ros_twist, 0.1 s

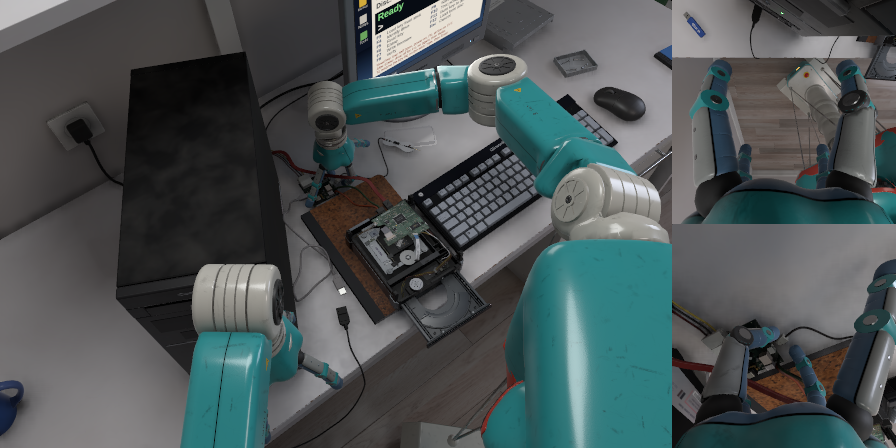R 438 -547 16, -2 -4 -100, -85 52 0, 20, tips 0 -16 123, 96 0 108, 0 17 124, -90 0 114. L 416 -46 276, 0 0 -100, 0 -100 0, 126, tips 0 73 123, 73 0 123, 0 -73 123, -73 0 123. Camera 269 138 937, 14 -52 -84, -99 -16 -7

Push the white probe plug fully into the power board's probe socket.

right_twist: {linear: {x: 0.002, y: -0.005, z: -0.012}, angular: {x: 0.00, y: 0.01, z: 0.04}}
right_gripper: {position: 0.020}
right_thumb: {thumb_x: 0.000, thumb_y: 0.000, thumb_z: 0.000}
right_index: {index_x: 0.000, index_y: 0.000, index_z: 0.000}
right_middle: {middle_x: 0.000, middle_y: -0.012, middle_z: 0.004}
right_ring: {ring_x: 0.000, ring_y: 0.000, ring_z: 0.000}
left_twist: {linear: {x: 0.000, y: 0.000, z: 0.000}, angular: {x: 0.00, y: 0.00, z: 0.00}}
left_gripper: {position: 0.126}
left_thumb: {thumb_x: 0.000, thumb_y: 0.000, thumb_z: 0.000}
left_index: {index_x: 0.000, index_y: 0.000, index_z: 0.000}
left_middle: {middle_x: 0.000, middle_y: 0.000, middle_z: 0.000}
left_ring: {ring_x: 0.000, ring_y: 0.000, ring_z: 0.000}
